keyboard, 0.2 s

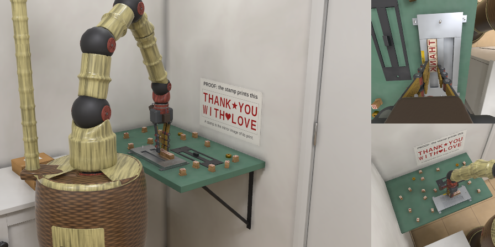R -101 679 1966, 0 100 0, -80 0 -60, 21. Camera 723, 0 28 96, 100 -1 0

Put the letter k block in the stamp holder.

> f1 s1 x11
